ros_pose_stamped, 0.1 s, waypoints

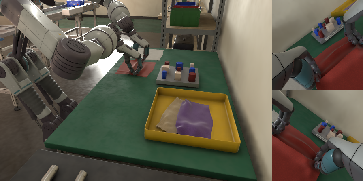R 553 86 820, 0 0 -100, 100 7 0, 0, tips 24 60 151, 31 79 154, 5 73 153. L 563 289 821, 1 -1 -100, -99 14 -1, 0, tips 22 -54 148, 27 -65 153, 7 -52 150. Base. Camera 840 -1034 1303, -20 86 -47, 97 23 0
right_pose: {position: {x: 0.5526, y: 0.0861, z: 0.8204}, orientation: {x: -0.681, y: -0.732, z: 0.000, w: 0.003}}
right_gripper: {position: 0.0000}
right_thumb: {thumb_x: 0.0237, thumb_y: 0.0604, thumb_z: 0.1507}
right_index: {index_x: 0.0306, index_y: 0.0792, index_z: 0.1535}
right_middle: {middle_x: 0.0053, middle_y: 0.0733, middle_z: 0.1525}
left_pose: {position: {x: 0.5635, y: 0.2890, z: 0.8213}, orientation: {x: -0.655, y: 0.756, z: -0.007, w: 0.002}}
left_gripper: {position: 0.0000}
left_thumb: {thumb_x: 0.0221, thumb_y: -0.0536, thumb_z: 0.1483}
left_index: {index_x: 0.0272, index_y: -0.0653, index_z: 0.1531}
left_middle: {middle_x: 0.0071, middle_y: -0.0517, middle_z: 0.1499}
base: {forward: 0.0000, left: 0.0000, turn_left: 0.000}

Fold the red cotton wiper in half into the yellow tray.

right_pose: {position: {x: 0.5531, y: 0.0863, z: 0.8270}, orientation: {x: -0.682, y: -0.732, z: 0.000, w: 0.002}}
right_thumb: {thumb_x: 0.0267, thumb_y: 0.0894, thumb_z: 0.1344}
right_index: {index_x: 0.0296, index_y: 0.0592, index_z: 0.1466}
right_middle: {middle_x: 0.0066, middle_y: 0.0640, middle_z: 0.1488}
left_pose: {position: {x: 0.5634, y: 0.2890, z: 0.8268}, orientation: {x: -0.655, y: 0.755, z: -0.007, w: 0.003}}
left_thumb: {thumb_x: 0.0252, thumb_y: -0.0764, thumb_z: 0.1383}
left_index: {index_x: 0.0291, index_y: -0.0441, index_z: 0.1429}
left_middle: {middle_x: 0.0073, middle_y: -0.0493, middle_z: 0.1477}
base: {forward: 0.0005, left: 0.0004, turn_left: -0.001}
